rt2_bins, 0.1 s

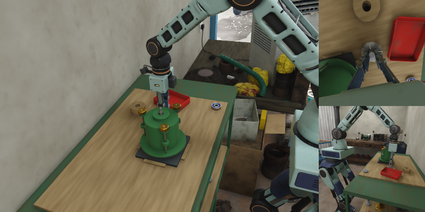R 551 -57 47, 0 0 -100, 0 -100 0, 20. Base. Camera 203 735 683, 35 -75 -57, -92 -37 -7

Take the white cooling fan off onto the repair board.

0 128 128 129 127 128 128 175 128 128 128
